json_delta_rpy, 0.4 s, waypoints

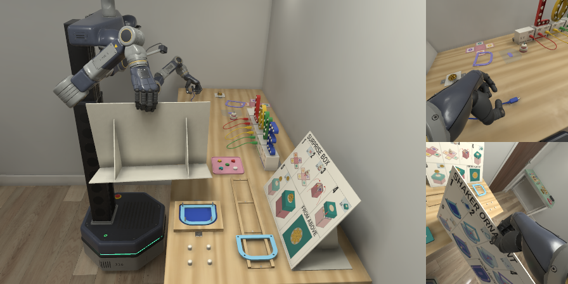R 266 -568 1221, -5 9 -99, 46 -88 -11, 0, tips 18 46 123, 20 59 125, 3 53 124, -12 47 119, -28 54 110. L 430 363 922, 0 -47 -88, -100 0 0, 9, tips 17 -29 106, 18 -64 108, 7 -43 74, -10 -40 66, -21 -39 59. Base. Camera 406 -1643 1667, 7 88 -47, 100 -6 4

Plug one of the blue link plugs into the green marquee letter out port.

{"right": {"position": {"x": -1.1, "y": 0.8, "z": 1.6}, "thumb": {"thumb_x": -6.8, "thumb_y": 29.4, "thumb_z": -17.2}, "index": {"index_x": -0.9, "index_y": -26.0, "index_z": -13.0}, "middle": {"middle_x": 1.2, "middle_y": -8.5, "middle_z": -4.6}, "ring": {"ring_x": 1.0, "ring_y": -5.6, "ring_z": -3.1}, "little": {"little_x": 0.5, "little_y": -0.5, "little_z": 0.0}}, "left": {"position": {"x": -0.9, "y": 0.7, "z": 0.2}, "thumb": {"thumb_x": 0.1, "thumb_y": 0.2, "thumb_z": 0.0}, "index": {"index_x": 0.0, "index_y": 0.0, "index_z": -0.1}, "middle": {"middle_x": 0.0, "middle_y": 0.0, "middle_z": 0.1}, "ring": {"ring_x": -0.1, "ring_y": -0.1, "ring_z": 0.0}, "little": {"little_x": -0.5, "little_y": 0.1, "little_z": 0.1}}, "base": {"forward": 0.1, "left": -0.3, "turn_left": 0.0}}
